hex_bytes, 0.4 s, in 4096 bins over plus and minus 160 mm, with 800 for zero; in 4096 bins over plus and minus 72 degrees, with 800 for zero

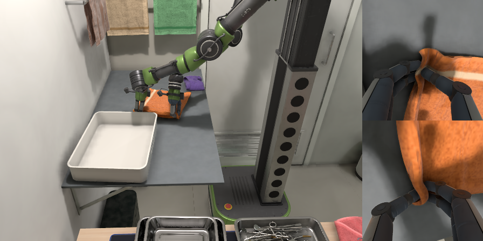R -34 763 1189, 2 100 8, 23 -8 97, 1, tips 0 -9 140, 12 10 144, -12 10 144. L -209 764 1230, -14 98 10, 16 -8 98, 0, tips 0 5 140, 12 -10 144, -12 -12 144. Base. Camera 781, 0 56 83, 100 1 0

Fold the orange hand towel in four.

8068A969D800800800FFF8008008008008008008007F17FF83A8A1698800800800FFF8008008008008008008008008008007FA7FC
